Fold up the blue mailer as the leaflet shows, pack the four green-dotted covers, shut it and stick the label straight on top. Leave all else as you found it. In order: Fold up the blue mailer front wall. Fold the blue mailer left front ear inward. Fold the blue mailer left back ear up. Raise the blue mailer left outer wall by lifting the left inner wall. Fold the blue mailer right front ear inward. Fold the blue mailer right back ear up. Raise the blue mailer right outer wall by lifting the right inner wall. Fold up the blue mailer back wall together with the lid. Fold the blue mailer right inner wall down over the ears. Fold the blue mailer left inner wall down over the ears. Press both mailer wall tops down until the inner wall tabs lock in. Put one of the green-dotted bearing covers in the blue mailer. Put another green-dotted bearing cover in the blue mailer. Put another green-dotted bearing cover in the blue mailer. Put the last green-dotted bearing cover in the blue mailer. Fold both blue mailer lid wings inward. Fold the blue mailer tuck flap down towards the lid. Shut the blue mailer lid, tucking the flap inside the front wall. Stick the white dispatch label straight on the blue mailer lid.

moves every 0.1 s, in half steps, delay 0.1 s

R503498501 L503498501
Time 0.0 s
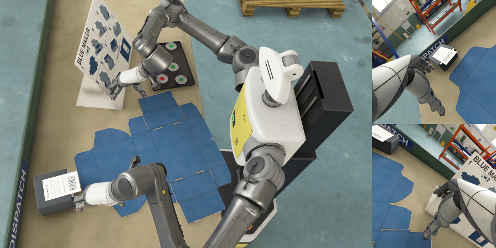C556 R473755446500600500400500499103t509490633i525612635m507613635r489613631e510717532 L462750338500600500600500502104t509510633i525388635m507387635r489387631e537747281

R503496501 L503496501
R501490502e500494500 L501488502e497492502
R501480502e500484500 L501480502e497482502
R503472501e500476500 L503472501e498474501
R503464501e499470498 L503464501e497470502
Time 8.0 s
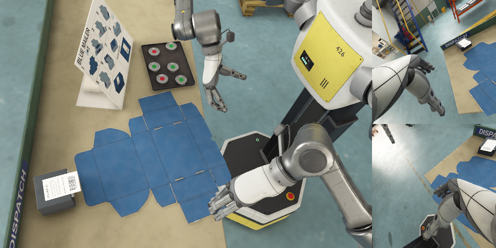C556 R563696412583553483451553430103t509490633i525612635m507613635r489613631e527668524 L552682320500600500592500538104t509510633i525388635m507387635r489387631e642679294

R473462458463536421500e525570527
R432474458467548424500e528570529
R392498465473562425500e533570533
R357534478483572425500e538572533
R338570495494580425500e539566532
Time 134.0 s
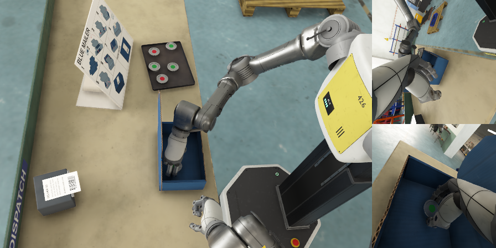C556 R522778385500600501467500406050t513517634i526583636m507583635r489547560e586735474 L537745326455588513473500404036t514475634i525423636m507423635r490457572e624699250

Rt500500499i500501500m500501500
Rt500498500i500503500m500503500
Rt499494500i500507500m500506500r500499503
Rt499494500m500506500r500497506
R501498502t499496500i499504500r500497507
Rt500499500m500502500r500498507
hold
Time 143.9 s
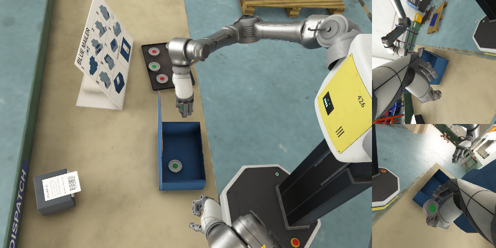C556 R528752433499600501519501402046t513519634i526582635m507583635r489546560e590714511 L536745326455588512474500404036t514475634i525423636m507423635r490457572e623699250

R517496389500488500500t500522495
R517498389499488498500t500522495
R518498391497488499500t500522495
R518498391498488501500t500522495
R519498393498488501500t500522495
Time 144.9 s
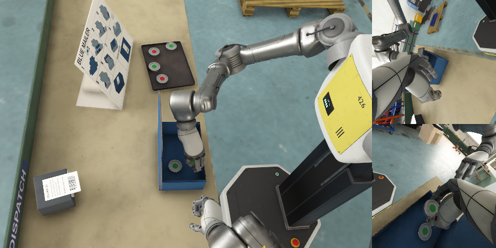C556 R536754380500600501539501408046t514519634i526582635m507583635r489546560e571720474 L536745326455588513474500404036t514475634i525423636m507423635r490457572e623699250

R504572495t500521496
R503582501t500522495
R502578503t500522495
R502562503t500522495
R503542501t500522495
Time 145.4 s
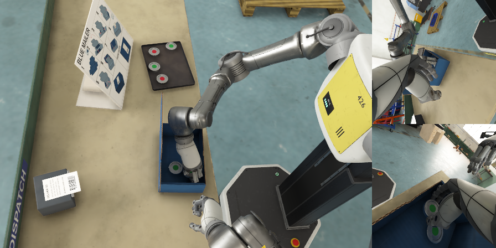C556 R536774379500600500539500408046t513519634i526582635m507582635r489546560e575726470 L536745326455588513473500404036t514475634i525423636m507423635r490457572e623699250

R501522502t500522495
Rt500522495
R502500503t500522496
Rt500522496
Rt499522495
Rt500522495
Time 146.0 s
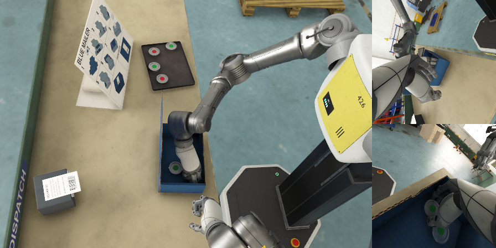C556 R536778378500600500539500408046t513519634i526582635m507582635r489546560e577728469 L536745326455588513473500404036t514475634i525423636m507423635r490457572e623699250

Rt499522495
R500498504t499522495
Rt499522495
Rt499522495
Rt499522495
Rt499522495
Rt499516497i499492499m500491498
Rt500506500i500497500m500497500
Rt500499500i500501500m500501500
hold
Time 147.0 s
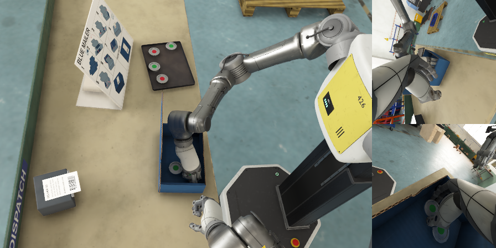C556 R536778379500600500539500408047t513519634i526582636m507583635r489546560e577728469 L536745326455588513473500404036t514475634i525423636m507423635r490457572e623699250

Ri500501500m500501500
Rt500500499i500501500m500501500
Rt500498500i500503500m500503500
Rt499494500i500507500m500506500r500499503
Rt499494500m500506500r500499506
Rr500499507
Rt500499500r500499506
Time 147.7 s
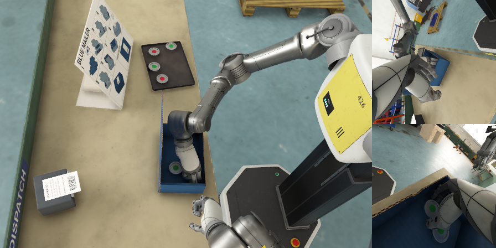C556 R536778379500600500539500408061t512512634i526590636m507589635r489545563e577728469 L536745326455588513473500404036t514475634i525423636m507423635r490457572e623699250

Rr500499505
hold
Rr500499502
R502496503
R502482503e500498496
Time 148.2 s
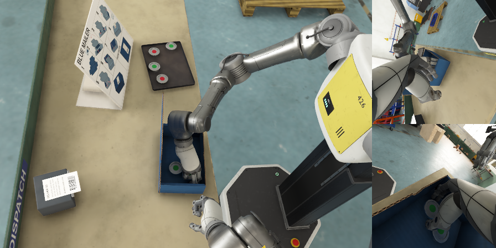C556 R536778379500600500539500408063t512511634i526590636m507591635r489544571e577728469 L536745326455588513473500404036t514475634i525423636m507423635r490457572e623699250

R501464502
R503438501
R502418503
R502412503
R500420507
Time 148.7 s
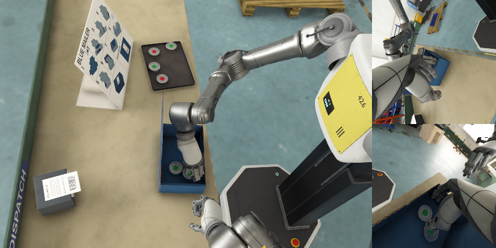C556 R536764379499600500539500408063t512511634i526590636m507591635r489543571e574725471 L536745326455588513473500404036t514475634i525423636m507423635r490457572e624699251

R499440517
R496460531500502500500
R491478553500504500500
R487490572499506498500
R485496591499508498500
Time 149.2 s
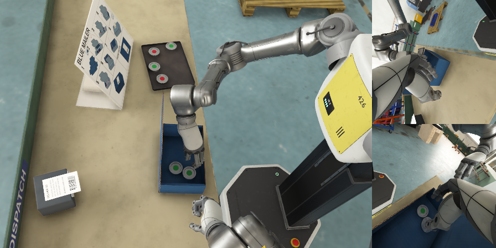C556 R534752387499600500537501407063t512511634i526590636m507591635r489543571e572719477 L536745326455588513473500404036t514475634i525423636m507423635r490457572e623699251

R482498602500510500500
R483498606502510499500
R481498607502510499500e530488564
R483498606500510500500e531488559
R483498606500510500500
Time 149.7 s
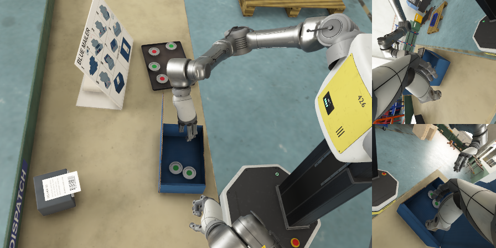C556 R529752415499600500528500404063t512511634i526590636m507591635r489543571e579717496 L536745326455588513473500404036t514475634i525423636m507423635r490457572e624699250

R480498606502510499500
R478500607502510499500
R477502605500510500500
R476502603500512500500
R474504603502514499500
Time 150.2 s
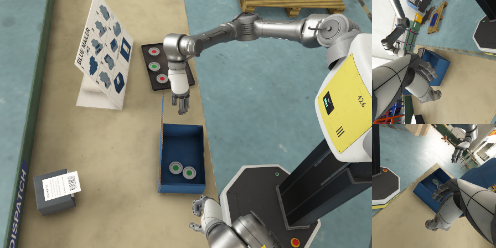C556 R523752443500600499519499402063t512511634i526590636m507591635r489543571e588711512 L536745326455588513473500404036t514475634i525423636m507423635r490457572e624699250

R468506602503514501500
R465510601503514501500
R464512599500516500500
R463514598500516500500
R462514596501516502500
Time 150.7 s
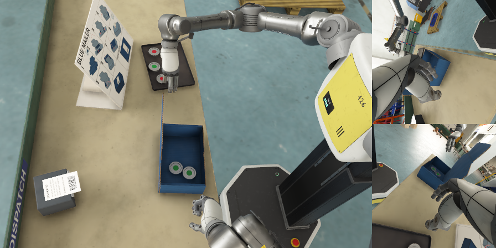C556 R514755471500600499505499400063t512511634i526590636m507591635r489543571e592706519 L536745326455588513473500404036t514475634i525423636m507423635r490457572e623699250

R460514597503516501500
R461514599503516501500
R462514596503516501500
R461514592503516501500
R466514579501514502500
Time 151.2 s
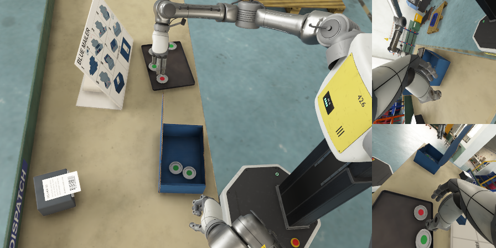C556 R503759497501600499490499401063t512511634i526590636m507591635r489543571e589702519 L536745327455588512474500404036t514475634i525423636m507423635r490457572e623699250

R475514561503512501500
R484522539
R493532519504504502500
R499536506
R503534501
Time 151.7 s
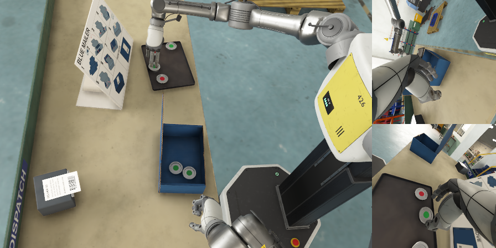C556 R497766510500600500482500402063t512511634i526590636m507591635r489543571e581699513 L536745326455588512473500404036t514475634i525423636m507423635r490457572e624699250

R501520497
hold
hold
hold
hold
hold
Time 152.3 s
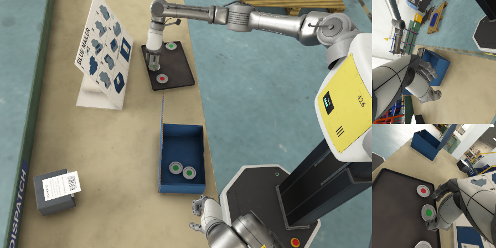C556 R497770510500600501482501402063t512511634i526591636m507591635r489543571e579701511 L536745326455588512473500404036t514475634i525423636m507423635r490457572e624699250

R503496498
R504496495
hold
hold
hold
R503508501
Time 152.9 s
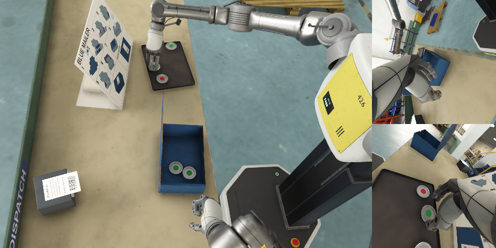C556 R497770509500600501482501402063t512511634i526591636m507591635r489543571e580701511 L536745326455588512473500404036t514475634i525423636m507423635r490457572e624699250

R500520500
R499526498
R501528497
R503524501
R504516500
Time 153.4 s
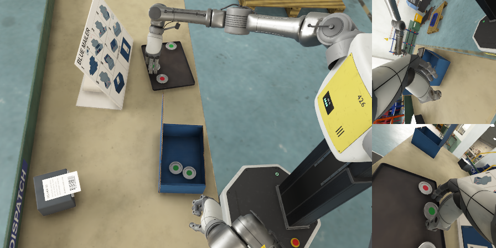C556 R497777510500600500482500402063t512511634i526591636m507591635r489543571e576701507 L536745326455588512473500404036t514475634i525423636m507423635r490457572e624699250

R503506498500500500500
hold
hold
Rt500502500i499499500m500498500
R504498500t501506500i499495500m500495500
Rt501509501i500492500m500492500
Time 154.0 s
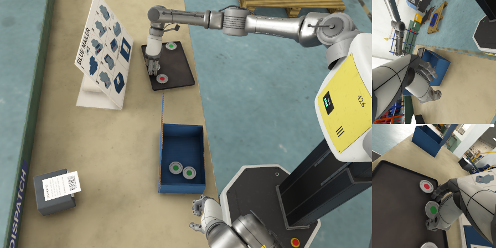C556 R497778510500600500482500402062t512512634i526590636m507590635r489543571e574701505 L536745326455588512473500404036t514475634i525423636m507423635r490457572e624699250

Rt502510501i500489500m500489500
Rt502510500i500489500m500489500
Rt500506499i500499499m500498499r500500499
Rt501514497i499498499m499495498r500500497
Rt501522495i499495498m499492497
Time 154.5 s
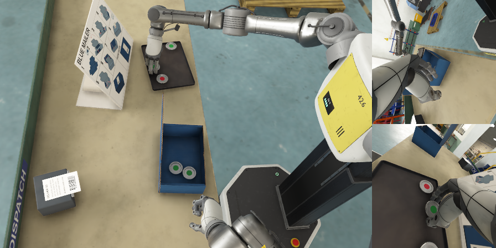C556 R497778510500600500482500402048t513518634i526581635m507584636r489543570e574701505 L536745326455588513473500404036t514475634i525423636m507423635r490457572e624699250

Rt501519496i499493499r500500497
Rt501521496i499489499m500486497r500500497
Rt501520496r500500497
R503498498t501521496i499489498r500501497
Rt501521496r500501497
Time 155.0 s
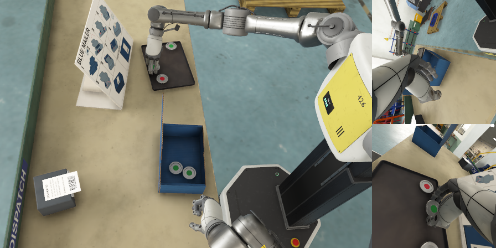C556 R497778510500600500482500402046t514520634i525581636m507584635r489543565e574701505 L536745326455588513473500404036t514475634i525423636m507423635r490457572e624699250

Rt501521495r500501497
R503496498t501522495r500501497
R504482500t501522495
R504464500t501522495m500488497r500501499
R504442500t501522495r500502499
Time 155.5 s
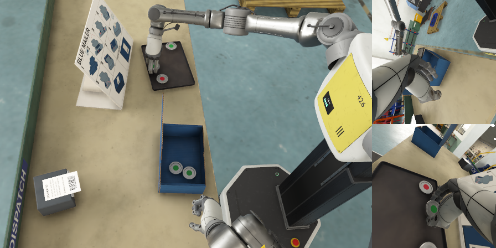C556 R497776510500600500482500402046t513519634i525581635m507584635r489545561e575701506 L536745326455588513473500404036t514475634i525423636m507423635r490457572e624699250

R506430494t501522495
R510438486t501522496i499491499
R513454472500498500500t501522496
R521470451500496500500t500522495e529506522
R532478432498496501500t500522495e535514525
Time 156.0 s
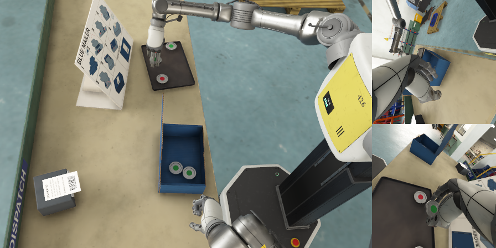C556 R498762506500600501483501401046t513519634i526581635m507584635r489547560e583701515 L536745326455588512473500404036t514475634i525423636m507423635r490457572e624699250

R541480416497494499500t500522495
R545480407497494499500t500522495
R544480402500494500500t500522495i499491498
R543480401500494500500t500522495
R545480400497494499500t500522495
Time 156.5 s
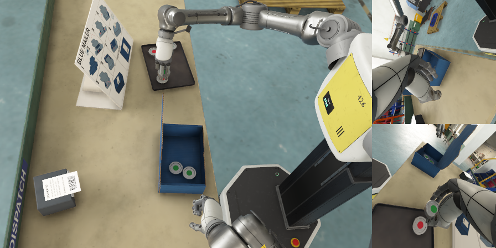C556 R509757482499600502488502401046t513520634i526581635m507584635r489547560e594705521 L537745326455588512473500404036t514475634i525423636m507423635r490457572e623699250

R545482400497494499500t500522495
R540482400497494499500t500522496
R536484401497494499500t500522496
R531486397t500522496
R525488396500496500500t500522495
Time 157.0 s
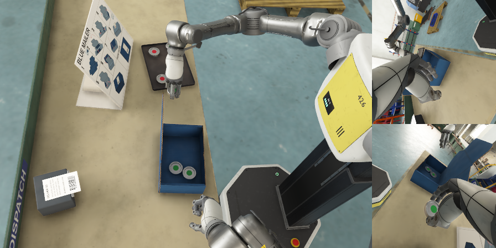C556 R519753455500600501493501400046t513519634i526581635m507584635r489547560e596710519 L536745326455588512473500404036t514475634i525423636m507423635r490457572e623699250

R520492394500496500500t500522495
R514492393498496501500t500522495
R510496394497496499500t500522495
R504498395498496501500t500522495
R501500395498496501500t500522495
